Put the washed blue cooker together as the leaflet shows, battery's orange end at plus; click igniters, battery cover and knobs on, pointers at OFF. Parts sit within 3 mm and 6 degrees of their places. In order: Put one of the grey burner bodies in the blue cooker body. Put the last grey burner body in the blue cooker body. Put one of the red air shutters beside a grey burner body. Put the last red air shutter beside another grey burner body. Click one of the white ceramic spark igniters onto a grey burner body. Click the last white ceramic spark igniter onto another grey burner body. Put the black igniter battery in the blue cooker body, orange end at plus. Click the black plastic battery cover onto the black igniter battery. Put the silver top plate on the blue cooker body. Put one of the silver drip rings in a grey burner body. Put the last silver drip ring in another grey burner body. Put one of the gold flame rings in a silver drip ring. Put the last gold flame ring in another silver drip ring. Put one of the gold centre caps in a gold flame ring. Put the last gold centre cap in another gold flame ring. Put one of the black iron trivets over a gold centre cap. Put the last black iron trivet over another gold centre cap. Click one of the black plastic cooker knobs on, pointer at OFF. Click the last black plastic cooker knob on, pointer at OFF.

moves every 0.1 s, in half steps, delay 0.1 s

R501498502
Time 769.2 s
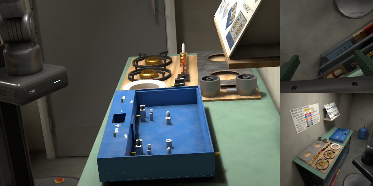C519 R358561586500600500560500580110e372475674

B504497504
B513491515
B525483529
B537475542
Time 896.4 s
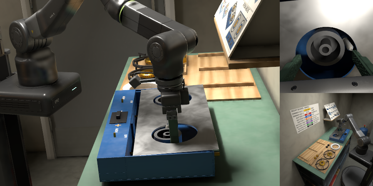C519 R508627526503600500506500600100e459529596

R499498503503500501500
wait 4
R498498505
R499498507
hold
hold
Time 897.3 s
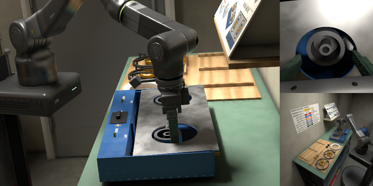C519 R508627526503600500506500600100e459529596

R498498505502500499496
hold
R498498505502500499496
R500498504502500499497
hold
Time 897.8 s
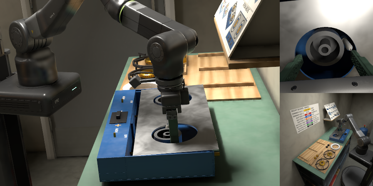C519 R508628526503600500506500600096e459529596

hold
hold
hold
hold
R499496503500504500500
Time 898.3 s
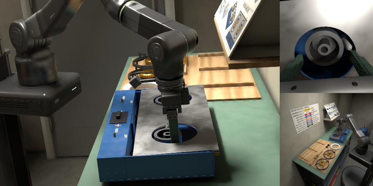C519 R508628527503600501505499600093e459529596

R498496501501510502500
R498496501501518502503
R498498501499526503500
R498498501499528503500
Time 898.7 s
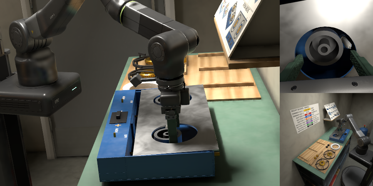C519 R508627526502600501515499599093e459530596

R498498501499526503500
R498498501499520503500
R499498503499514503513
R499498503500508500500
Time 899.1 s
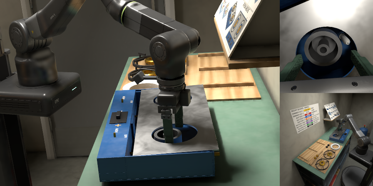C519 R508627526500600500532500595100e460530596

R499500503
hold
R499500503500504500500
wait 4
R496498504
R491498504500502500500
R488498504502502499500
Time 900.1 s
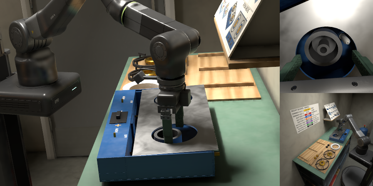C519 R508627526500600500532500595101e460530596

R484496504502500499500
R484496504
R486494503504498500500
R488494504
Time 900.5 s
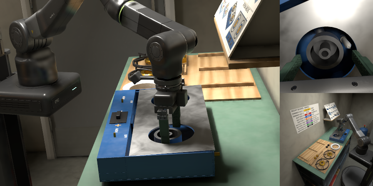C519 R505627526500600500532500595101e458529596

R488492504504496500500
R490494503
R493496504501498502500
R493500504500498504500
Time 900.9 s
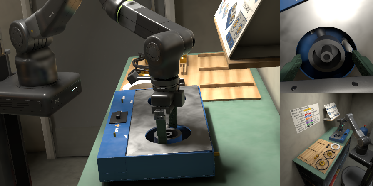C519 R504627526500600500531500595101e458528596

R494502501500498504500
R497500499501500502500
R500498500501502502500
hold
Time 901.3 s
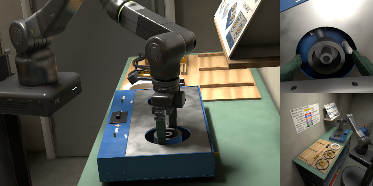C519 R503628526497600500531501595101e458529596

hold
R498498501500502500500
R498498501500502500495
hold
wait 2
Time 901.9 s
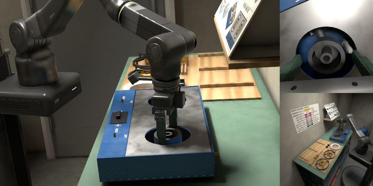C519 R503628527497600501532500595098e459529596

hold
hold
R496484497
R497472499
R496460502
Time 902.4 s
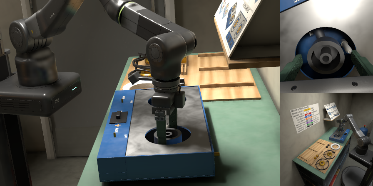C519 R503628527497600501532500595097e458529596

R495458512500500500500
R494470537500502500500
R495478563500504500484
R493484589500506500500
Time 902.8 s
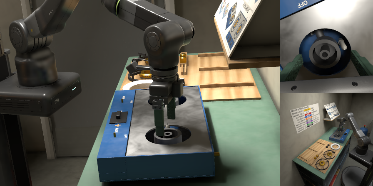C519 R503621529497600500533501594096e457523599

R489488604500508500500
R487490609500508500500
R487492609500508500500
R488494611500508500500
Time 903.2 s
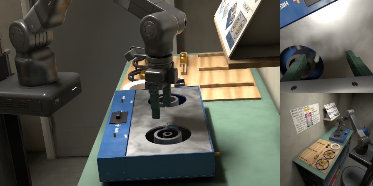C519 R501618549497600500538501592080e454509611

R488496611502508499500
R488496611502508499500
R487496609500508500500
R488496611500508500500
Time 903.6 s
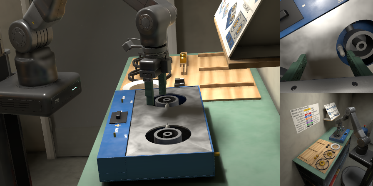C519 R498618572498600500544501590080e451499624

R487498609501508497500
R487500609501508497500
R487500609500508500500
R487502609500506500500
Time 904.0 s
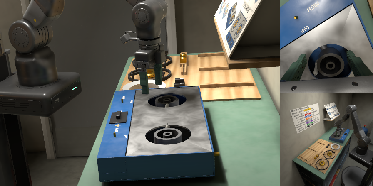C519 R496618596499600500549500587080e447492637

R487504609502506499500
R487504609502508499500
R487508609502508499500
R487512609502508499500
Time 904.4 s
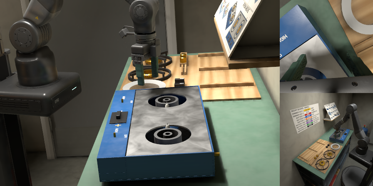C519 R493619619499600500554501584080e444487649

R486516607500508500500
R487522605500508500500
R487530600502508499500
R489540581502506499500
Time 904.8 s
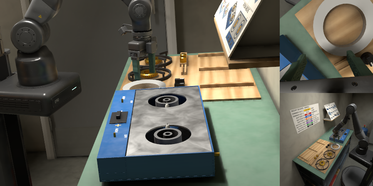C519 R491622642499600499559501581080e444486660

R494544559501504497500
R495540536
R497530517
R498516505
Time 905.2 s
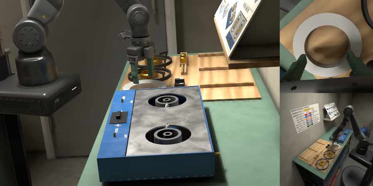C519 R489631655500600500561500579080e449489668

R498504501
hold
hold
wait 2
R498500496
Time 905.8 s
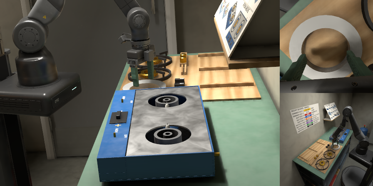C519 R489633656500600500561500579080e451491669

hold
hold
hold
R497512499
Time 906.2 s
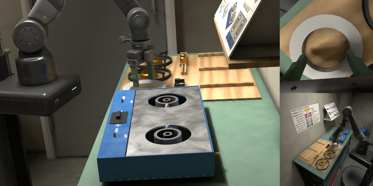C519 R489633656500600500561500579080e451491668

R499524498
R499530498501500502500
R500526500501500502530
R498518501
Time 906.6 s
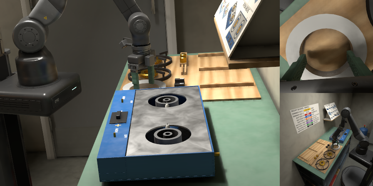C519 R489638656499600500561500579080e455494669

R497508499
hold
hold
hold
hold
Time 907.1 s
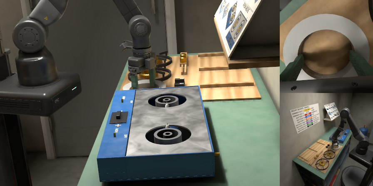C519 R489640656499600500561500579091e458495669

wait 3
R497486499
R498472496
R499454489
R500440478
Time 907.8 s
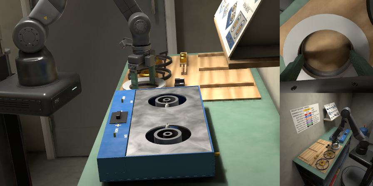C519 R489637655499600500561500579091e456494668

R503432452
R506436428
R508448409
R509458397
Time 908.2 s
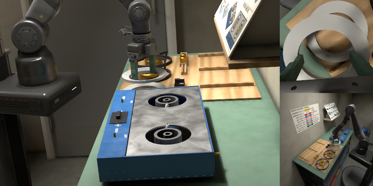C519 R490623643499600501561500579091e445487662

R509468393
R510476390
R512484389
R511488387
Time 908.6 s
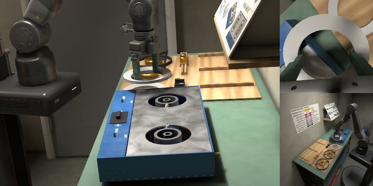C519 R493617621499600501561500579091e443486651

R509492388
R509494388
R512496389
R512496389
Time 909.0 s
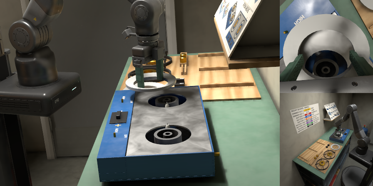C519 R496616597499600501561500579091e446490639

R510498390
R509500388
R510500390
R510500390
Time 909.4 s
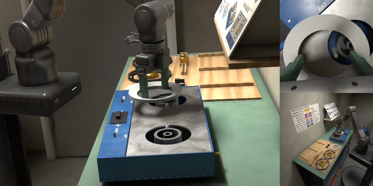C519 R498616573499600501561500579091e449497626

R510502390
R510504390
R511506392
R512506394
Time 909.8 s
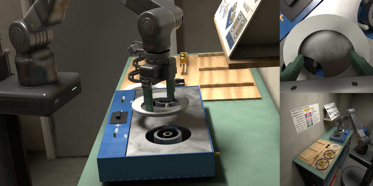C519 R501617549499600501561500579091e453507612

R509512402
R507516416
R505518444
R505514469
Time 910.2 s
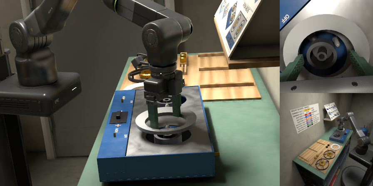C519 R503621529499600501561500579091e456522599

R501508488
hold
hold
hold
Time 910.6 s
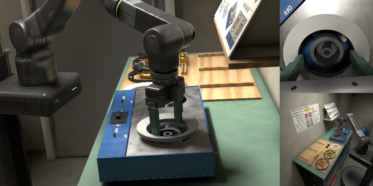C519 R504623526499600501561500579091e457526596

hold
R500498504
R498502505499502498500
R498504505
R497506504
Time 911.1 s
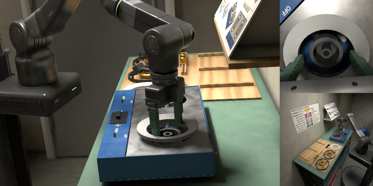C519 R503623526500600500562500579091e457526597

R499506503
R499506503
R499506503
R498506501
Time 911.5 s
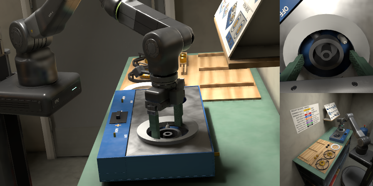C519 R503625526500600500562500579091e457526596

R498506501
R499506503
R499504503
hold
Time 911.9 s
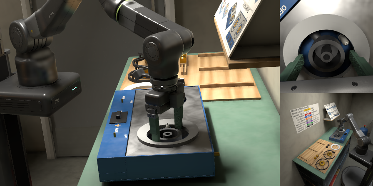C519 R503627526500600500562500579091e457527596

hold
R499498503
hold
R500498504
R499498507
hold
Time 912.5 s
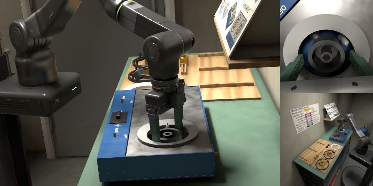C519 R504627526500600500562500579091e458528596

hold
hold
R500496500
hold
R500496500
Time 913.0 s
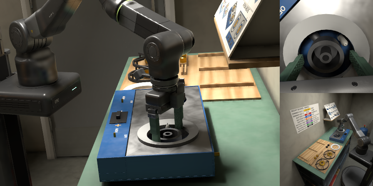C519 R504627526500600500562500579091e458527596

hold
R498496501
hold
R499496503499500498491
R499496503
hold
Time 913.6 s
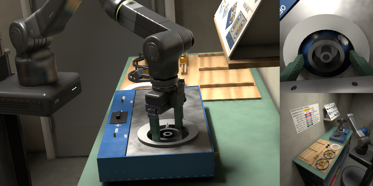C519 R504627526501600500562500579091e457527596

hold
hold
hold
R499486503
R499476503
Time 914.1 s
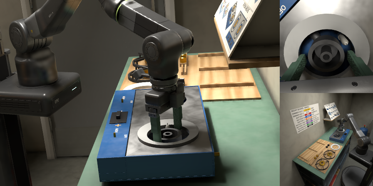C519 R504627526501600500562499579082e457527596

R498468510
R495470522
R495474547
R493480571498500501497
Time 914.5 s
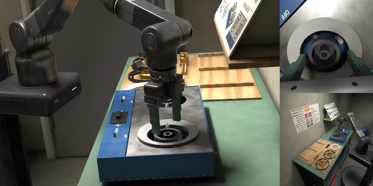C519 R503621529501600500562500578082e456523598

R490486592
R487490605
R487492609
R488494611503500501500
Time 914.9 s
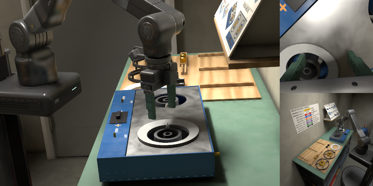C519 R501619549501600499562501578080e454510609

R487496609
R487498609
R487498609
R488498611
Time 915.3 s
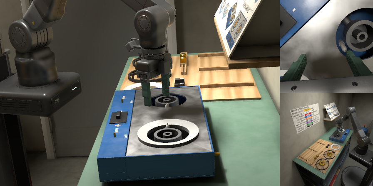C519 R498618572500600500562500578079e451500622

R487498609
R487498609
R487500609
R487500609
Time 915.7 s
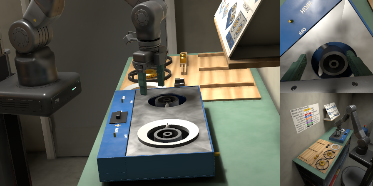C519 R496618595500600500562500578079e448493634

R486502607
R486504607
R486508607
R489510608
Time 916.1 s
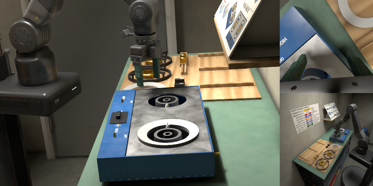C519 R493619618500600500562500578079e445488647

R488514606
R487518605
R486526603
R488534597
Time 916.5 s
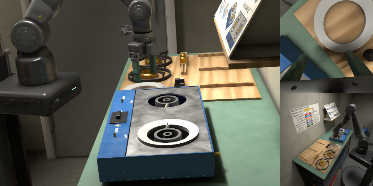C519 R491623640500600499562500578079e444486658

R490544579
R492550555
R495542531
R498530514
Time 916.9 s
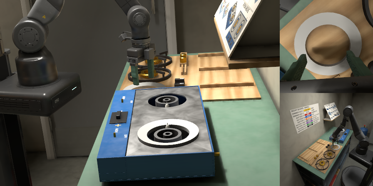C519 R489633655500600500562500578079e450490668

R497516504
hold
hold
hold
hold
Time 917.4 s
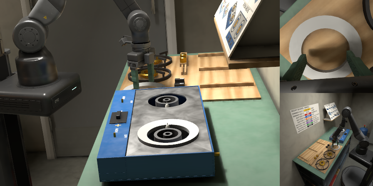C519 R489636656500600500562500578079e454492669

hold
R499500498
R498500496
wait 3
R500512500500498500500
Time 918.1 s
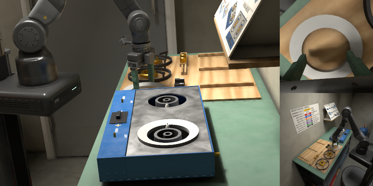C519 R489636656500600500562500578079e454492669

R500524500
R498530501
R497526499500500500530
R497518499
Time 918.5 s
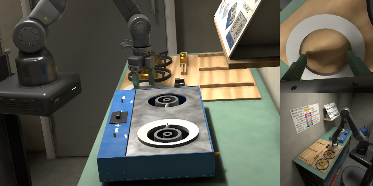C519 R489640656500600500561500579079e458495669

hold
hold
hold
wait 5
R497488499
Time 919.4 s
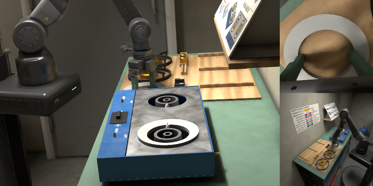C519 R489642656500600500561500579091e460497669

R499470498
R500442491
R503422479
R509418455
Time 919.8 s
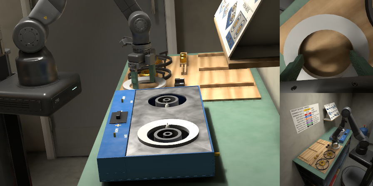C519 R489634655500600500561500579091e454493668

R516424434
R522440413
R524458401
R525474394
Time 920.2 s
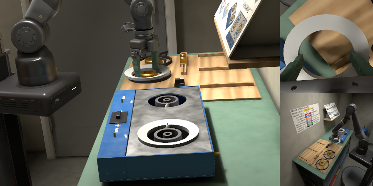C519 R493620640500600500561500579091e444486661

R526486391498500501500
R527492388
R528498390
R528500390
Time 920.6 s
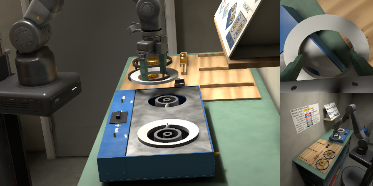C519 R500617616499600500561500579091e446488649

R524502392500500500500
R523508402
R520514419
R512518447
